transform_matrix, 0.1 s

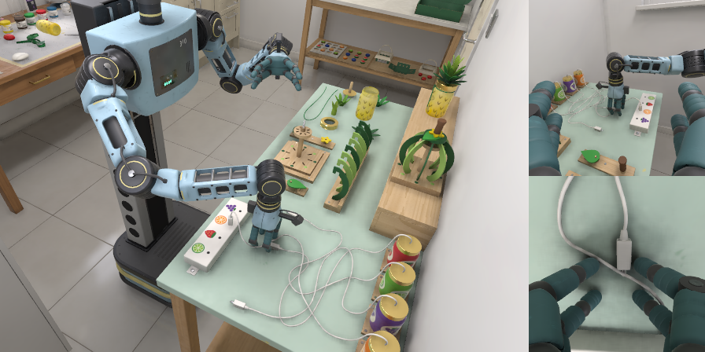R 553 -232 15, 1 0 -100, 10 -100 0, 32, tips 19 -24 131, 19 24 131, -19 24 131, -19 -24 131. L 407 95 299, 38 -92 -7, -92 -38 -6, 112, tips 19 66 131, 19 -66 131, -19 -66 131, -19 66 131. Base. Camera 783 -818 794, -29 69 -66, 89 44 7
right matrix: 0.995 0.096 0.008 0.553 0.096 -0.995 0.001 -0.232 0.008 0.000 -1.000 0.015; gripper: 0.032; thumb: 0.019 -0.024 0.131; index: 0.019 0.024 0.131; middle: -0.019 0.024 0.131; ring: -0.019 -0.024 0.131
left matrix: -0.029 -0.925 0.380 0.407 -0.089 -0.376 -0.922 0.095 0.996 -0.060 -0.071 0.299; gripper: 0.112; thumb: 0.019 0.066 0.131; index: 0.019 -0.066 0.131; middle: -0.019 -0.066 0.131; ring: -0.019 0.066 0.131
base: 0.000 0.000 0.000

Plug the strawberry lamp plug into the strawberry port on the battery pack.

right matrix: 0.995 0.096 0.014 0.584 0.096 -0.995 0.000 -0.230 0.014 0.002 -1.000 0.015
left matrix: -0.030 -0.925 0.379 0.407 -0.088 -0.375 -0.923 0.095 0.996 -0.061 -0.071 0.299
